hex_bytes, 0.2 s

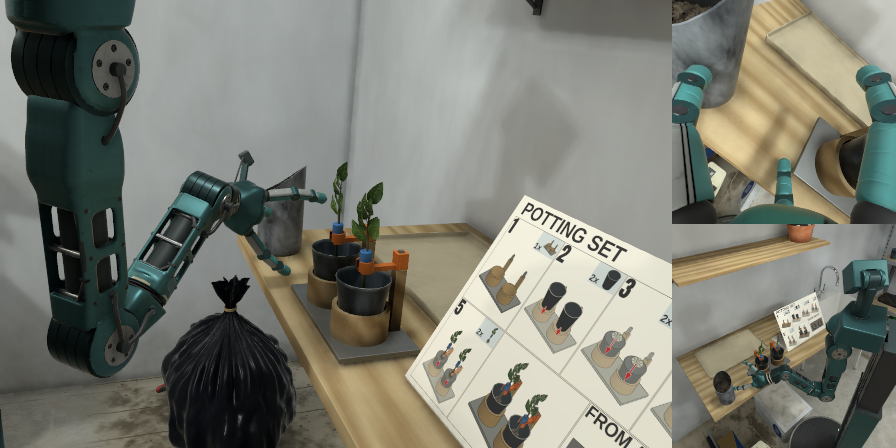R -59 390 1114, 70 45 55, 60 4 -80, 148, tips 0 -84 153, 73 42 153, -73 42 153. Base. Camera 1367, 2 32 95, 100 -7 0

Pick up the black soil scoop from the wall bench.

8136DF7498D79607A6000800800800800800800800800800800800800
